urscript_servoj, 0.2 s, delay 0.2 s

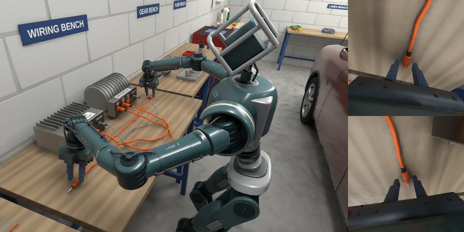R joints 94 37 -109 57 -93 82 -75, 601 -382 32, 2 -27 -96, 100 9 0, 34. L joints 76 51 -76 78 68 -99 120, 528 399 32, -3 26 -96, -100 -9 0, 34. Torso joints 380. Base. Camera 3 875 685, 28 -82 -50, -93 -35 6
servoj([1.6471, 0.6397, -1.9007, 0.9866, -1.6263, 1.4397, -1.3020]) # right
rq_move(175) # right
servoj([1.3309, 0.8925, -1.3310, 1.3644, 1.1846, -1.7286, 2.0938]) # left
rq_move(175) # left
set_torso([0.380])
set_base([0.000, 0.000, 0.0000])

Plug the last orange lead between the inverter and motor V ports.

servoj([1.6240, 0.6353, -1.9146, 0.9802, -1.6252, 1.4065, -1.2954]) # right
servoj([1.3007, 0.8913, -1.3352, 1.3610, 1.1719, -1.6949, 2.0998]) # left
set_base([0.000, 0.000, 0.0001])
